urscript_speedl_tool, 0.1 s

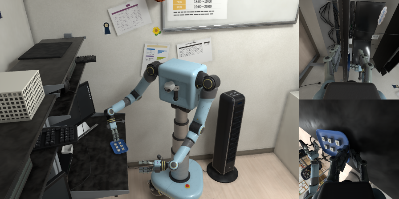R -305 1207 1589, 24 82 -52, -33 57 75, 3. L -106 1217 1298, -100 1 2, -1 -100 0, 50. Camera 1221, -2 47 88, 100 3 0

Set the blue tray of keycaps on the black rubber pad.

speedl(in_tool([-0.023, -0.149, 0.104, 0.06, 0.21, 0.22]), a=5) # right
rq_move(255) # right
speedl(in_tool([0.000, 0.000, 0.000, 0.00, 0.00, 0.00]), a=5) # left
rq_move(131) # left
